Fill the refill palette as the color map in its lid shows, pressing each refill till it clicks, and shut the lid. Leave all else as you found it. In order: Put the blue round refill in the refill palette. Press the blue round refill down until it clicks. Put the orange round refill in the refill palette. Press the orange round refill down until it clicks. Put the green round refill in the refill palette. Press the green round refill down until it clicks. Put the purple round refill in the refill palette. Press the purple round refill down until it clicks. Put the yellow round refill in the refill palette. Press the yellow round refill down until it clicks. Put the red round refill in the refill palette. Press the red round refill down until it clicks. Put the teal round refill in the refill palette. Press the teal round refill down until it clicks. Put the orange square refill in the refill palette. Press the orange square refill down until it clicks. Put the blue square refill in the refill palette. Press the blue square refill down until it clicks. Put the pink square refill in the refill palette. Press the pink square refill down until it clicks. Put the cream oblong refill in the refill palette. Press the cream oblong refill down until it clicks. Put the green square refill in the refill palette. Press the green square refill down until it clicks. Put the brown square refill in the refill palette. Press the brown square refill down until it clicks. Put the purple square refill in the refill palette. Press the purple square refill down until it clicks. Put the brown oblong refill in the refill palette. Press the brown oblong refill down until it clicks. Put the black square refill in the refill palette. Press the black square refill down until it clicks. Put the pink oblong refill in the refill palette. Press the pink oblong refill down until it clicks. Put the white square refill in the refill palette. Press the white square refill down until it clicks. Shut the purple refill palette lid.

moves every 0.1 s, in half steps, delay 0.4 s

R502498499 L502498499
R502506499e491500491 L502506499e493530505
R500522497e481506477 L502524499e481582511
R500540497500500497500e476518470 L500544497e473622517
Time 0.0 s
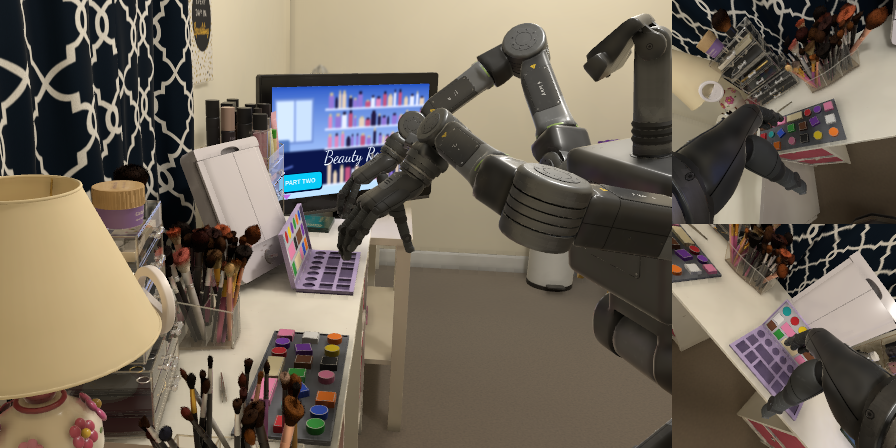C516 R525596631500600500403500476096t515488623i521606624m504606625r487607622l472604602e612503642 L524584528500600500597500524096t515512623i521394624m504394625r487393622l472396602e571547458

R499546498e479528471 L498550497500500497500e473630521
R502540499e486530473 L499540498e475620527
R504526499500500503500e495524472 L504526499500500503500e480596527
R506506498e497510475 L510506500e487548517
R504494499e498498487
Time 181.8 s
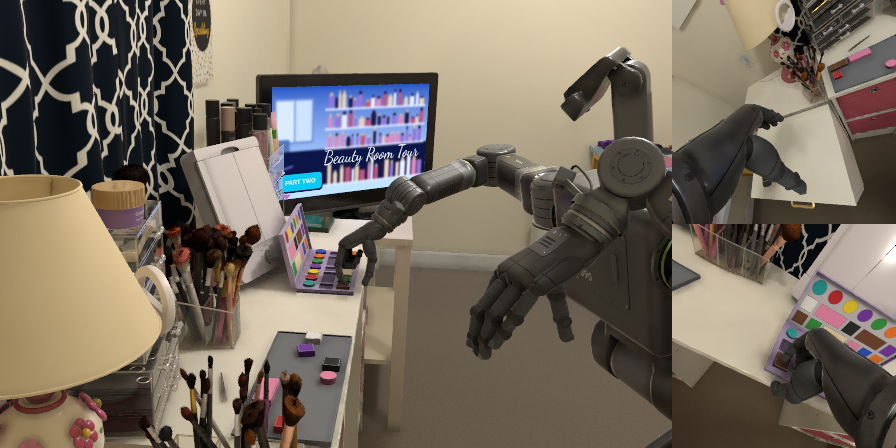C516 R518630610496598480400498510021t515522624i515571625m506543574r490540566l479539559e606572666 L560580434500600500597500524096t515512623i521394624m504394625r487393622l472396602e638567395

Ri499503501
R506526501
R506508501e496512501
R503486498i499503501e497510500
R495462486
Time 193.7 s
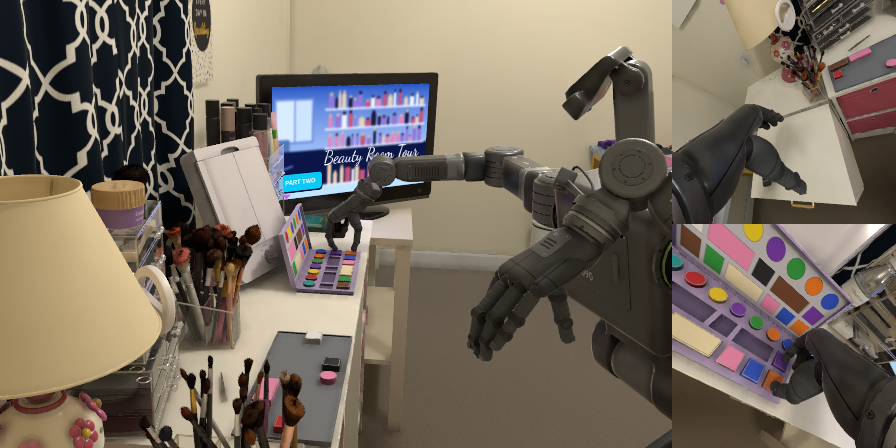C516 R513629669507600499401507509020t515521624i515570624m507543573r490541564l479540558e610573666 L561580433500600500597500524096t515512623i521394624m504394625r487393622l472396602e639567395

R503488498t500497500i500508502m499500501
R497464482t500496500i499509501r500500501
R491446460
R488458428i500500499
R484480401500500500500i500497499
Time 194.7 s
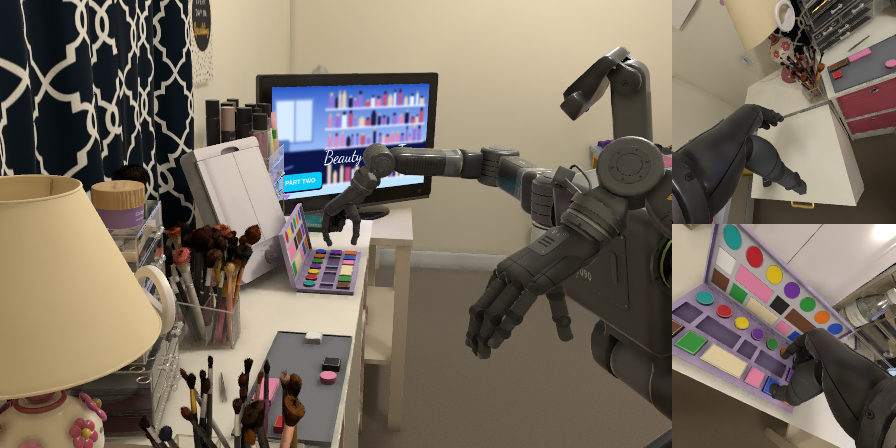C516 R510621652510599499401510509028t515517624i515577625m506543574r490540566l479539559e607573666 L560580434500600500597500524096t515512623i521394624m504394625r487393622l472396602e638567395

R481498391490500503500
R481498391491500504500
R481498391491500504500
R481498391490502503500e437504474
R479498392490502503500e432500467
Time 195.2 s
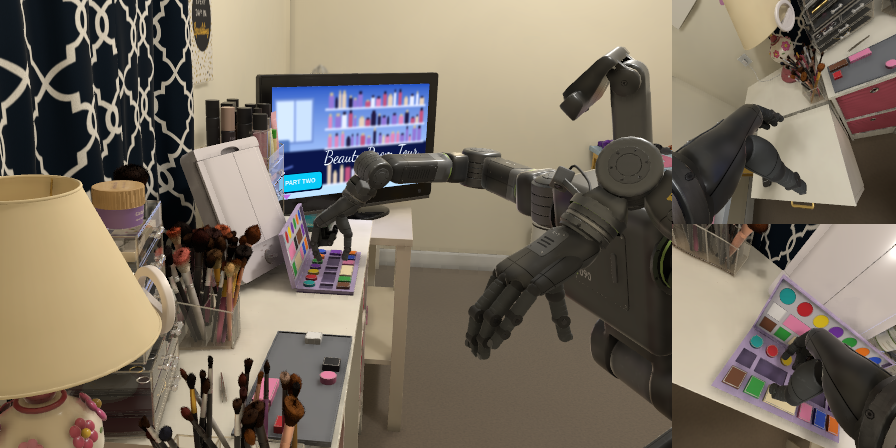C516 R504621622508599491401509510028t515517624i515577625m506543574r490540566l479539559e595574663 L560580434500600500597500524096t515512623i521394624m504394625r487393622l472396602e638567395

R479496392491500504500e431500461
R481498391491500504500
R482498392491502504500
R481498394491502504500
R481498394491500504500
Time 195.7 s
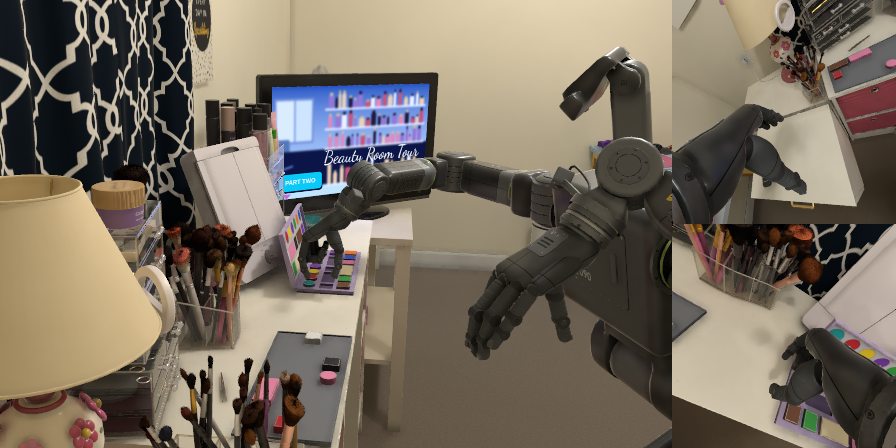C516 R499621596505598483401507510028t515517624i515577625m506543574r490540566l479539559e579575656 L560580434500600500597500524096t515512623i521394624m504394625r487393622l472396602e638567395

R481498391489500505500e437504436
R479498392489502505500
R481496394491502504500
R482500392491500504500
R479498392489500505500e451508422
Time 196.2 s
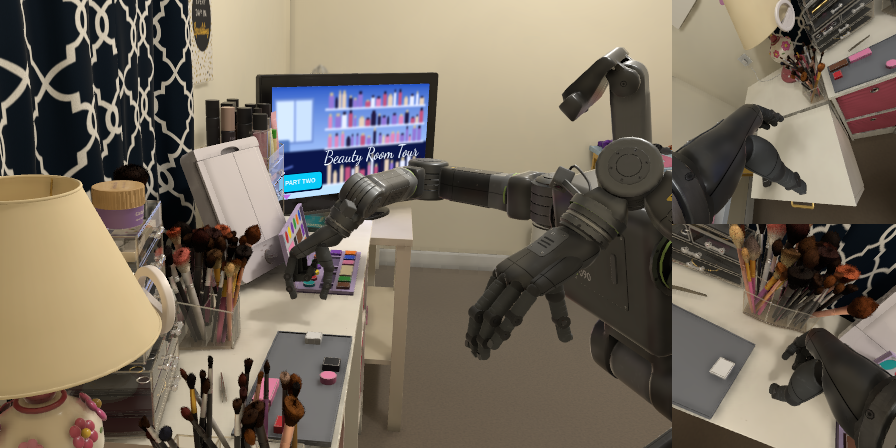C516 R493621563502597474401505510028t515517624i515577625m506543574r490540566l479539559e561577643 L560580434500600500597500524096t515512623i521394624m504394625r487393622l472396602e638567395

R479500392490502503500e456506418
R481498394491502504500e460508413
R482496392491500504500e468508410
R481498394492500503500e471508405
R479496392e476504394
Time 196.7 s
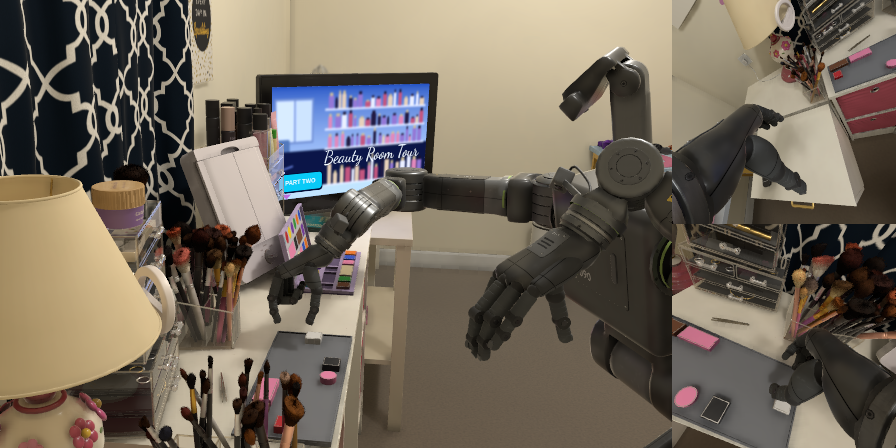C516 R487621534498594465401502511028t515517624i515577625m506543574r490540566l479539559e546579623 L560580434500600500597500524096t515512623i521394624m504394625r487393622l472396602e639567395

R481500394497502502500e482502392
R481496394
R480498396
R481500398
R481506405
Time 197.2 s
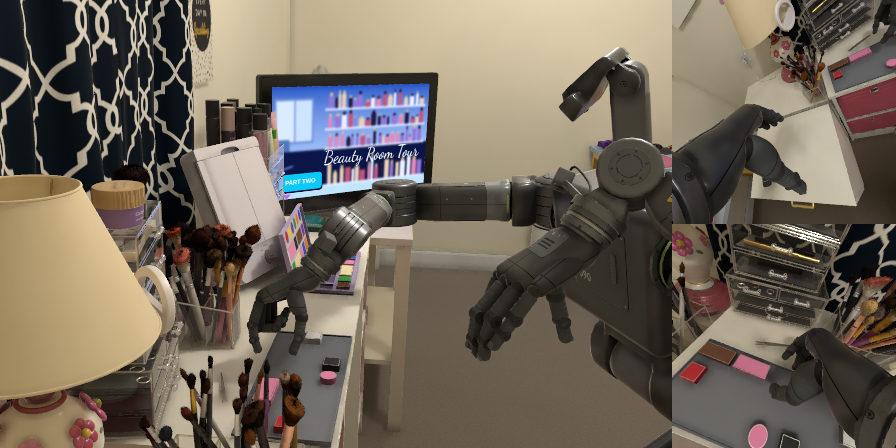C516 R481621504497592460401501511028t515517624i515577625m506543574r490540566l479539559e538581598 L560580434500600500597500524096t515512623i521394624m504394625r487393622l472396602e639567395

R487520433
R492528469
R498520494
R501506502
hold
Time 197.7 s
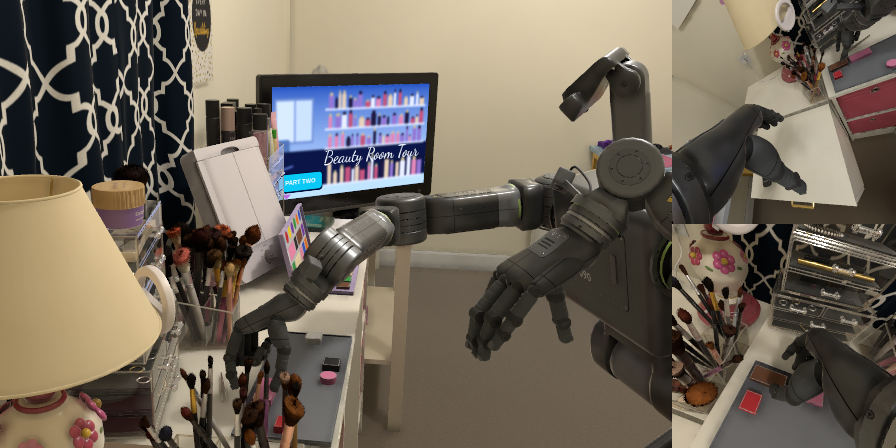C516 R476622476496591459401501511028t515517624i515577625m506543574r490540566l479539559e538581567 L560580433500600500597500524096t515512623i521394624m504394625r487393622l472396602e639567395

hold
hold
hold
R501498504
R500498507e498492501
Re500492500
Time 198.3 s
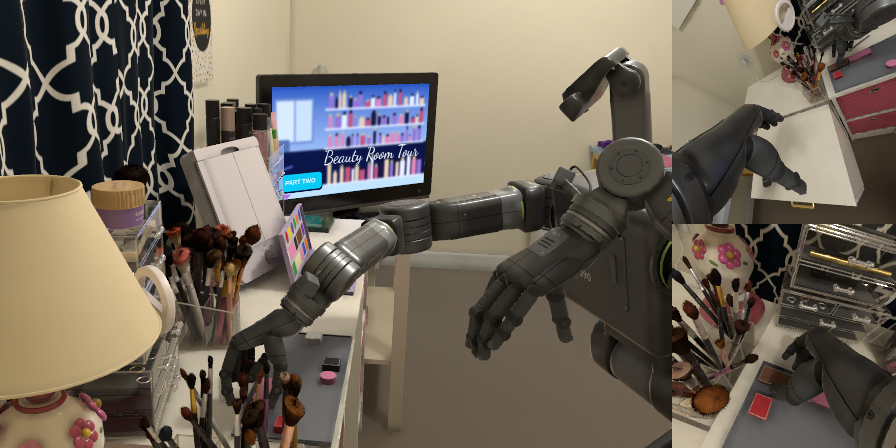C516 R476626474496591459401500511028t515517624i515577625m506543574r490540566l479539559e540583562 L560580434500600500597500524096t515512623i521394624m504394625r487393622l472396602e638567395

hold
R504498502
hold
R502502503
R502514503
R502522503
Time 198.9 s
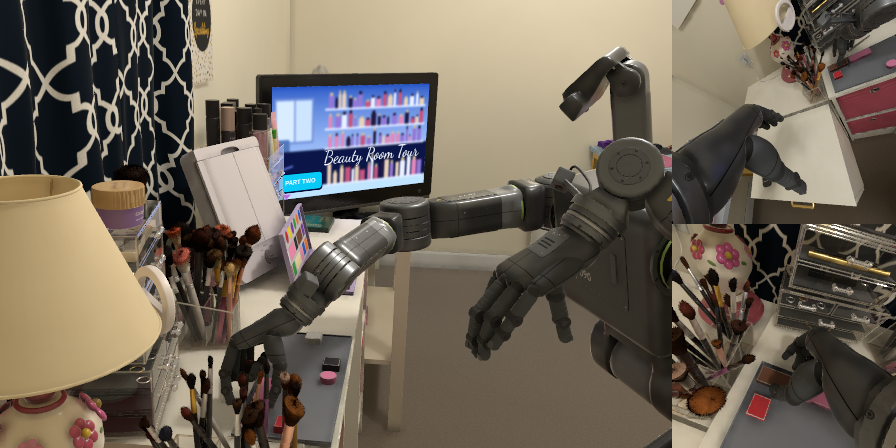C516 R475626475496591459401500512028t515517624i515577625m506543574r490540566l479539559e540582563 L560580434500600500597500524096t515512623i521394624m504394625r487393622l472396602e639567395

R501522502
R501514502500498500500t500505500i500495500
R501506502t500511500i500489500
R502500503t500502500i500498500
Rt500506499i500494499m500500498r500500498l500501499
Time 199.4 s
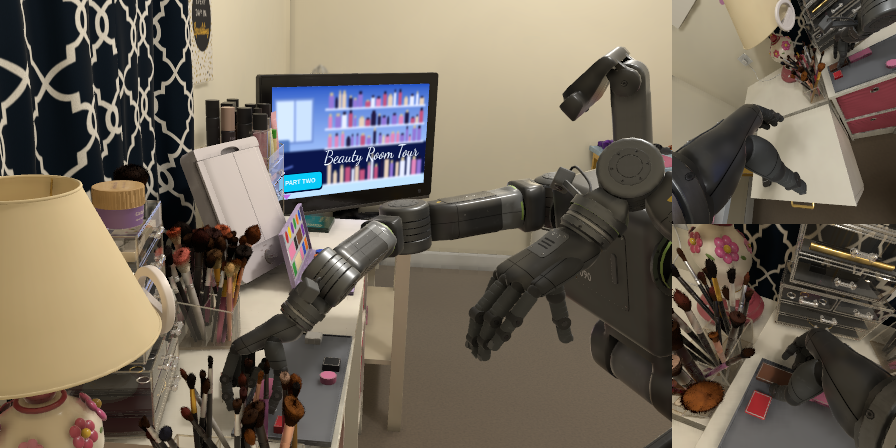C516 R476629475496591459401501512028t515517624i515577625m506543574r490540566l479539559e540584563 L560580434500600500597500524096t515512623i521394624m504394625r487393622l472396602e639567395

Rt500503500i500495500m501500500r499500500l501500500
R501498502i500495500l500500501
Rt500499500i500499500m500500501r500500501l500500501
R501488502t501505499i501496499m500500499r500500499l500500499
R502468503t501507498i501494498m500500497r500500497l501500497
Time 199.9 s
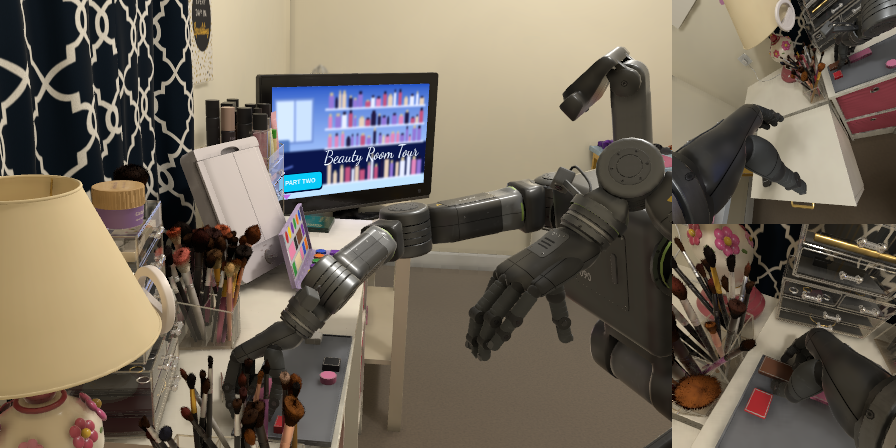C516 R476632475496591459401501511018t515524624i515570625m506543574r490540566l479539559e540585563 L560580434500600500597500524096t515512623i521394624m504394625r487393622l472396602e639567395

R503450518t501509498i501493498
R509446547m500500497r500500497l501501497
R514456578t500507499m500500497r500500497e482480584
R516476599m500500497l500500498e486490604
R519494609m500500497r500500497l500500498e494500612
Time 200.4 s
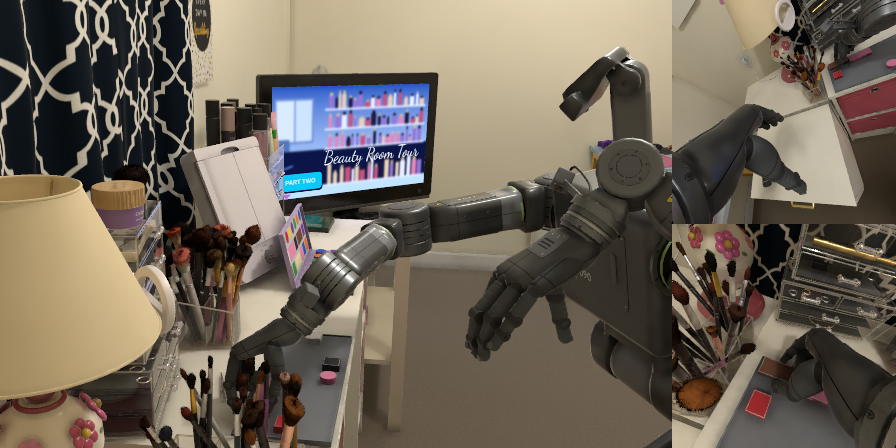C516 R476629475496591459401501511015t515526624i516567625m507543573r490540565l479539558e540584563 L560580434500600500597500524096t515512623i521394624m504394625r487393622l472396602e639567395

R520500611e503504611
R520498611m500500497r500501498l500501498e512502607
R520498611e518502605
R520498611e526502605
R520500611m500501499r500501499l500501499e532502600
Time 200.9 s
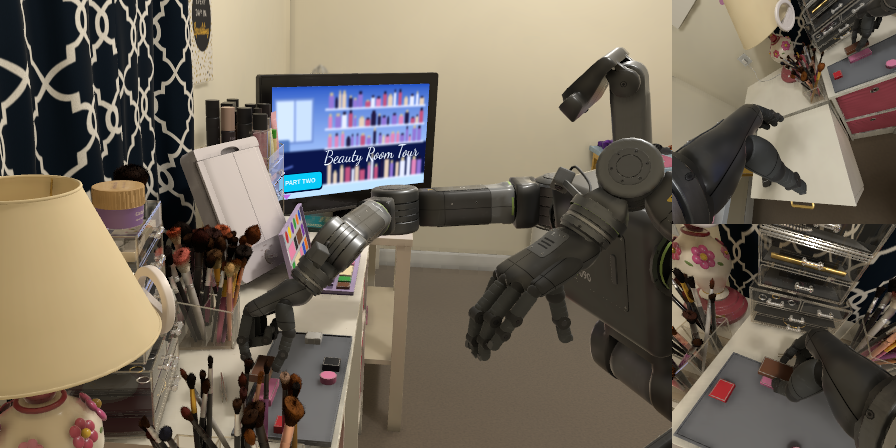C516 R479621495496591459401500511014t515526624i516567625m507543568r490540561l479540555e536581586 L560580434500600500597500524096t515512623i521394624m504394625r487393622l472396602e638567395

R520498611e541498599
R520500611e547498594
R520500611e552498590
R519498609e558496584
R519498609e562494581
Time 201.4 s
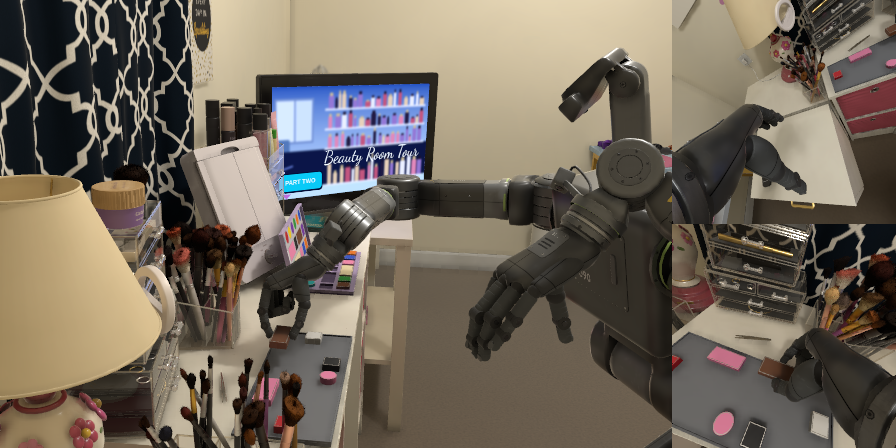C516 R484621524496591459401500511014t515526624i516567625m507544565r490541558l478541553e542581614 L560580434500600500597500524096t515512623i521394624m504394625r487393622l472396602e639567395

R521498608500498500500e568492574
R521500608e573492571
R521496608
R521498608
R521498608
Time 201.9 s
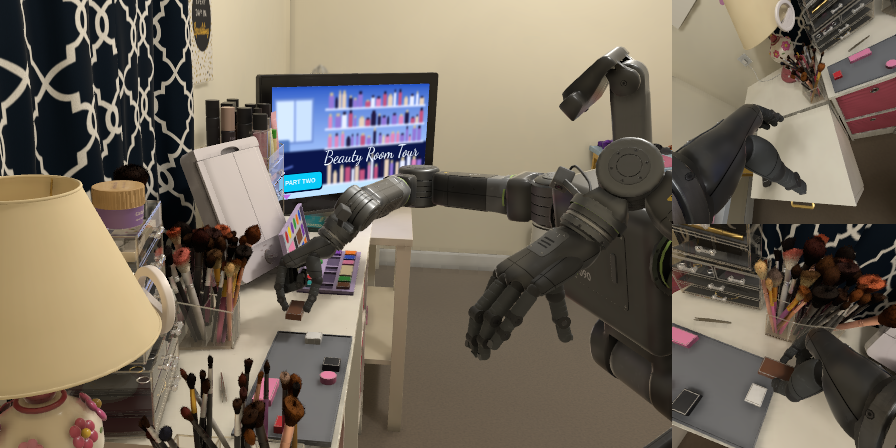C516 R488621550496591459401500511015t515526624i516567625m507544564r490541558l478541552e557580639 L560580434500600500597500524096t515512623i521394624m504394625r487393622l472396602e639567395

R519500609
R519498609
R521496608
R521496608t502507498r500501499
R521498608
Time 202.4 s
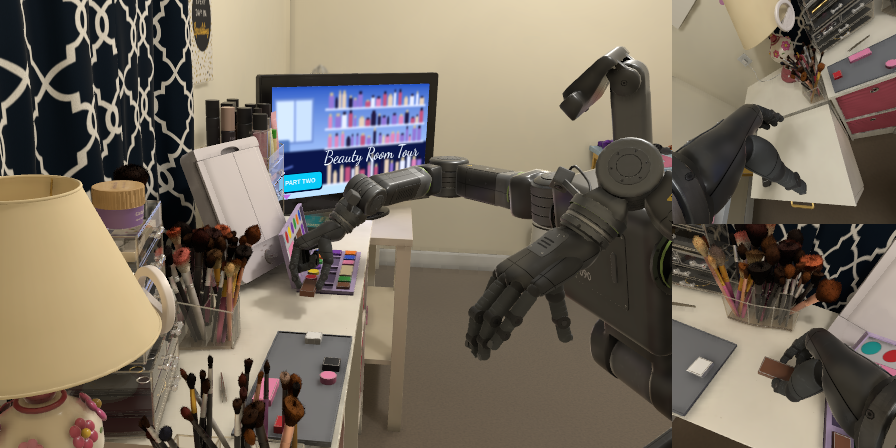C516 R494621582496591459401500510015t515526624i516567625m507544564r490541558l478541552e577578655 L560580434500600500597500524096t515512623i521394624m504394625r487393622l472396602e639567395

R519500606
R521498608
R521496608e547496511
R521498608e536500506
R519498606e528502505
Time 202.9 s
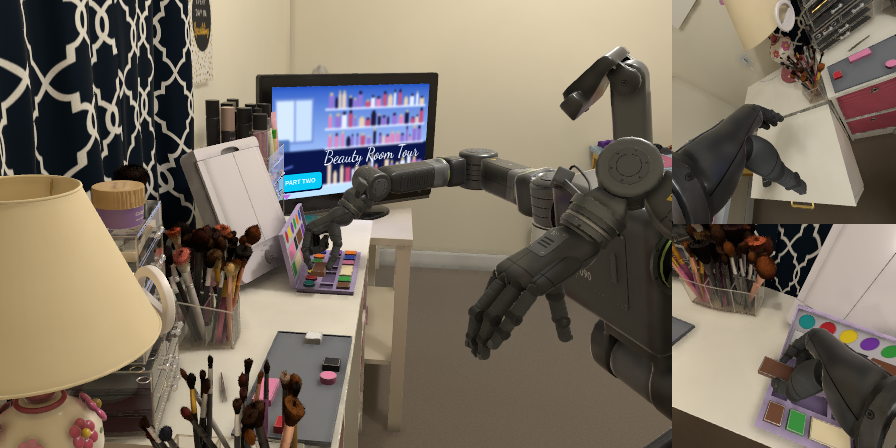C516 R498621608496591459401500510014t515526624i516567625m507544564r490542557l478542552e596574663 L560580434500600500597500524096t515512623i521394624m504394625r487393622l472396602e639567395

R520504601
R517512593
R514526571
R508536536
R503532510
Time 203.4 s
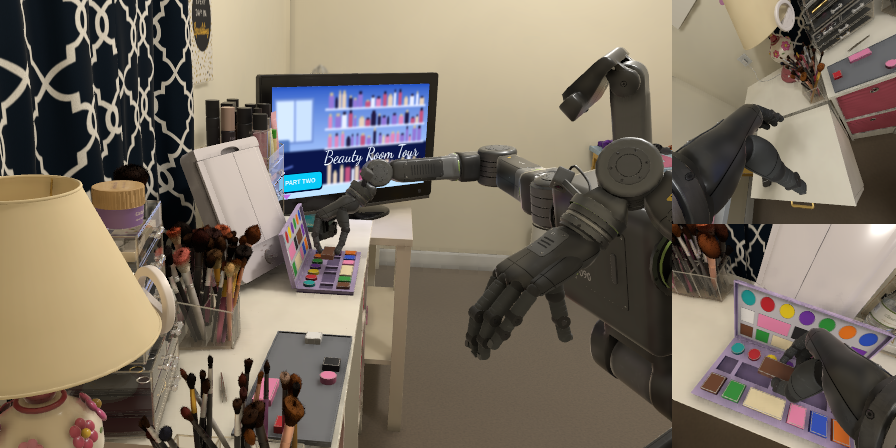C516 R503621641496591459401501510014t516526624i516567625m507544564r490542557l478542552e607573666 L560580434500600500597500524096t515512623i521394624m504394625r487393622l472396602e638567395

R501516502
hold
hold
Rt499507499
hold
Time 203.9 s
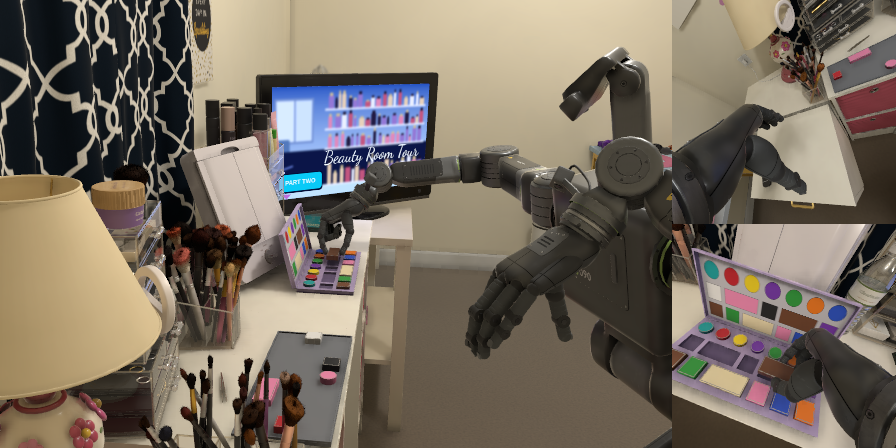C516 R506628656496591459401500510014t516526624i516567625m507544564r490542557l478542552e608573666 L560580434500600500597500524096t515512623i521394624m504394625r487393622l472396602e638567395

R502496496
R501496494
hold
hold
hold
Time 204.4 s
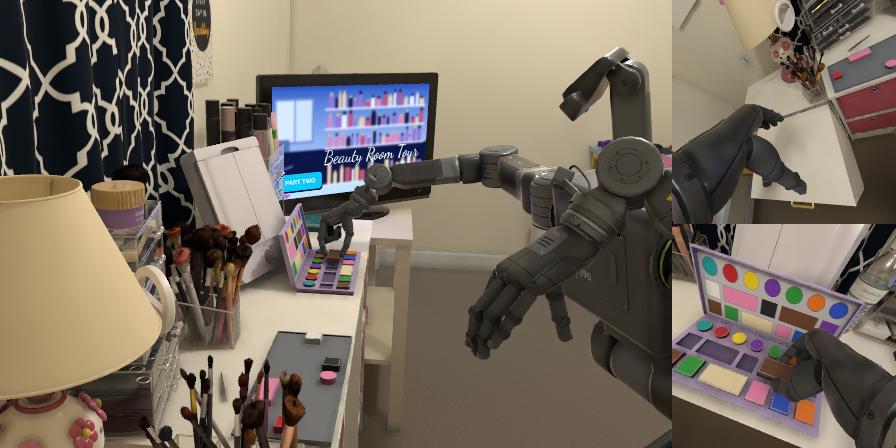C516 R506629656496591459401501510015t515526624i516567625m507544564r490542557l478542552e608573666 L560580434500600500597500524096t515512623i521394624m504394625r487393622l472396602e638567395

R502498496t502507498i500494499
R502500496500502500500
hold
R502500499t501505499i501495499
R502500499t500502500i501498500
Rt499499500i500501500
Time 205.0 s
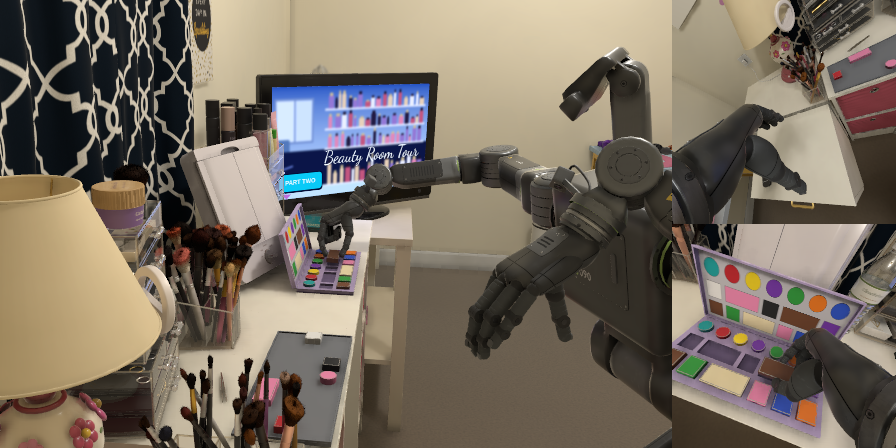C516 R506629655496591459401500510014t515526624i515567625m507544564r490542557l478542552e608573666 L560580434500600500597500524096t515512623i521394624m504394625r487393622l472396602e638567395

Rt500499500i500501500
Rt500498500i500502500
Rt500497500i500502500
Ri500502500m500499504r500499504l500499502
Ri500502500m500500506l501497503
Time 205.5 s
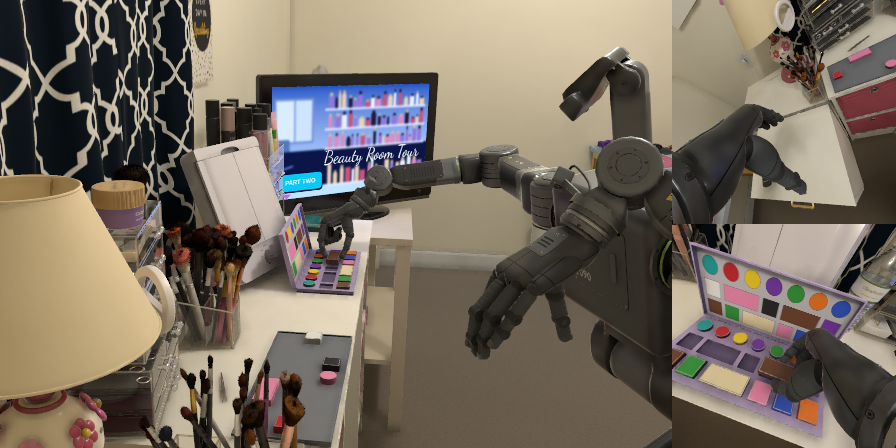C516 R506630655496591459401501511016t516526624i515568626m507544564r490542557l478542552e609573666 L560580434500600500597500524096t515512623i521394624m504394625r487393622l472396602e638567395

Rt500498500m500500506l501498504
Rt500499500m499500506r500500502l500500502
Rr500500502l500500502
Rl501499502
Rm500500501r500500502l501499503
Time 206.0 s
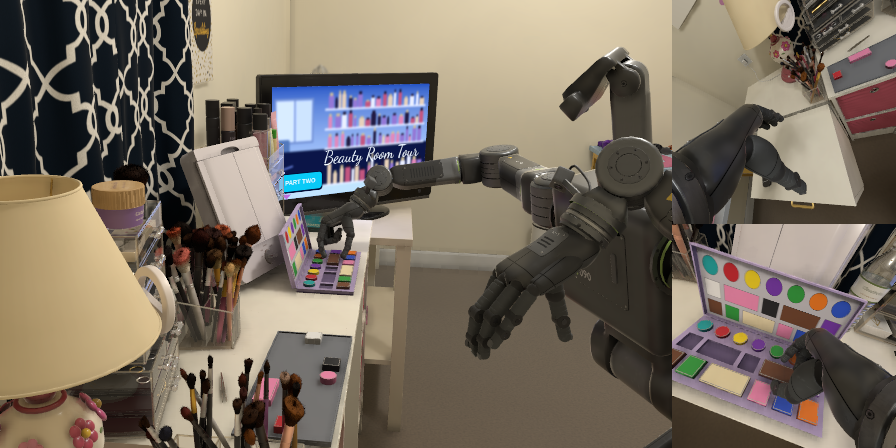C516 R506630655496591459401501511020t515523624i515572626m507544569r490541561l479539554e609573666 L560580434500600500597500524096t515512623i521394624m504394625r487393622l472396602e638567395

R502496499r500500502
R502484499506500498500r500500502
R503474498513498493500l500501501
R517478493521496488500r500499501
R532492490524496483500
R530502494522498487500
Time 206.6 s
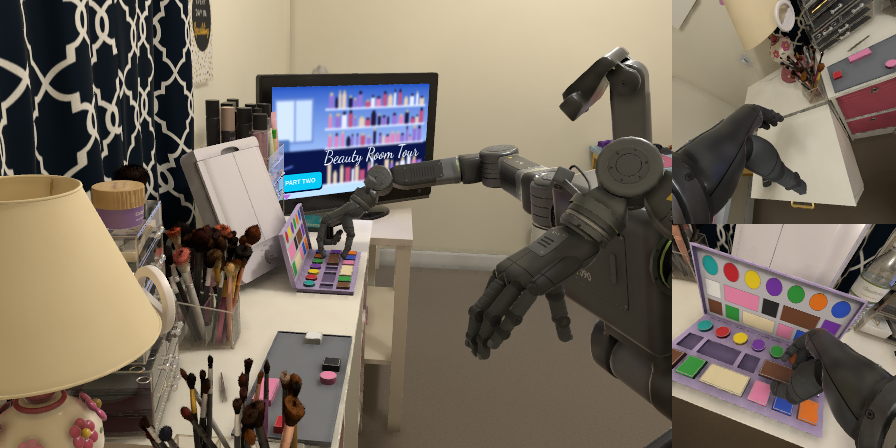C516 R506629655496591459401501511021t515522624i515572626m506543574r490541564l479538559e609573666 L560580434500600500597500524096t515512623i521394624m504394625r487393622l472396602e638567395

R519510496516498491500
R510520497
R504526499
R506526501
R508530501
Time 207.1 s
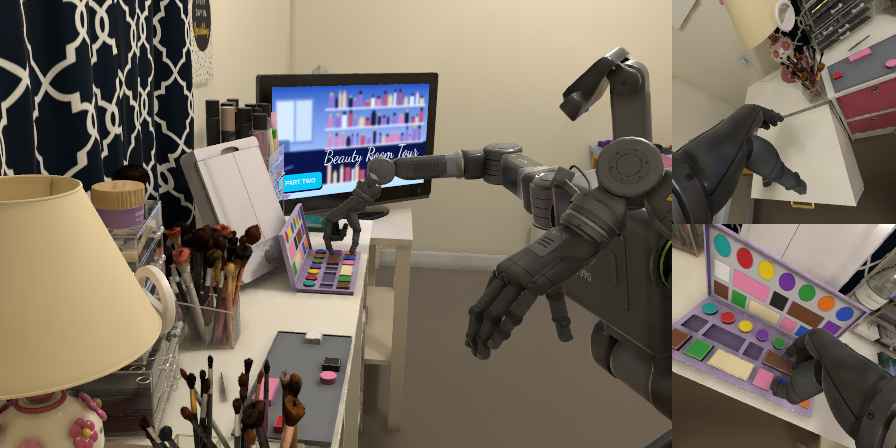C516 R512627655507597477401509510021t515522624i515572626m506543574r490540566l479539560e610571666 L560580434500600500597500524096t515512623i521394624m504394625r487393622l472396602e638567395

hold
R506528501500500493500i499502501
hold
R508526501i499503501
R508524501
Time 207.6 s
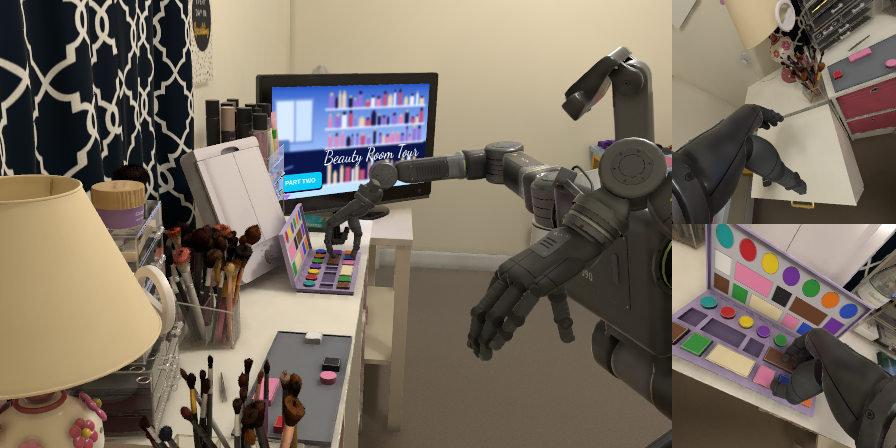C516 R512629655505597478401507509020t515522624i516571625m506543574r490540566l479539560e610571666 L561580434500600500597500524096t515512623i521394624m504394625r487393622l472396602e638567395

R506506498i499504501
R504486495t500496500i498508501
R500462480t500495500i498509501
R497444458i500505500
R497458426i501499500
R497480399
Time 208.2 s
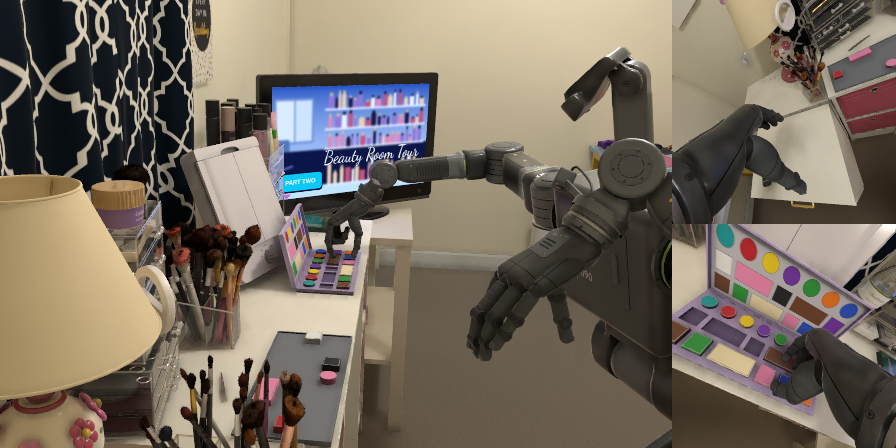C516 R512629655507597479401509510022t515522624i515573625m506543574r490540566l479539560e611571666 L560580434500600500597500524096t515512623i521394624m504394625r487393622l472396602e638567395

R496494387501500502500
R496498387500500503500
R496498387500500503500
R498498386500500503500
R498498386500500503500
